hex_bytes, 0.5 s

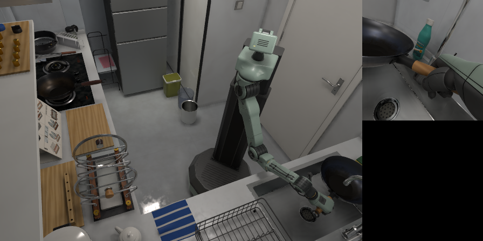R 869 1339 624, 30 95 12, 79 -17 -58, 0, tips 53 82 123, 25 74 153, 7 34 106, -13 41 77. Base. Camera 2198, 4 73 68, 100 -6 0

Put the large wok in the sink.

68D734BBA82C8177E1FFF800800800800800800800800800800800800800800800
